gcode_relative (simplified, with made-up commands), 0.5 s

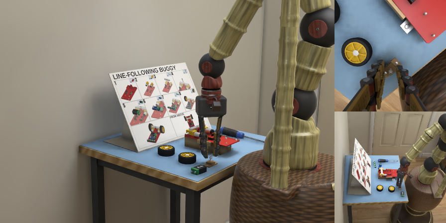R 284 58 49, -1 0 -100, -65 -76 1, 23. Camera -536 1262 534, 62 -75 -24, -77 -64 1

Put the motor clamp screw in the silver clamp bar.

G91 G1 X-1.0 Y-0.4 Z-6.6
